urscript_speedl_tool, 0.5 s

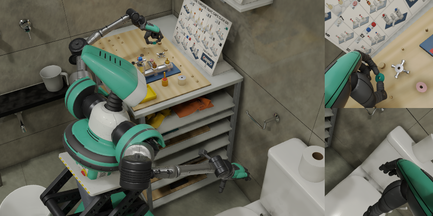R 234 1242 929, 0 100 0, 78 0 63, 96, tips 15 -12 123, 21 106 124, 4 106 125, -13 107 122, -28 104 102. L -85 1128 1804, -1 100 1, -93 0 -37, 8, tips 18 -31 107, 18 -62 108, 7 -45 63, -10 -43 56, -22 -42 51. Base. Camera 2045, -2 67 75, 100 4 0

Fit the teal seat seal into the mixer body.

speedl(in_tool([0.000, 0.000, 0.000, 0.00, 0.00, 0.00]), a=5) # right
rq_move(0) # right
set_thumb([0.000, 0.000, 0.000]) # right
set_index([0.000, 0.000, 0.000]) # right
set_middle([0.000, 0.000, 0.000]) # right
set_ring([0.000, 0.000, 0.000]) # right
set_little([0.000, 0.000, 0.000]) # right
speedl(in_tool([0.124, -0.009, -0.031, 0.01, -0.01, 0.73]), a=5) # left
rq_move(255) # left
set_thumb([0.000, 0.000, 0.000]) # left
set_index([0.000, 0.000, 0.000]) # left
set_middle([0.000, 0.000, 0.000]) # left
set_ring([0.000, 0.000, 0.000]) # left
set_little([0.000, 0.000, 0.000]) # left
set_base([0.000, 0.000, 0.000])
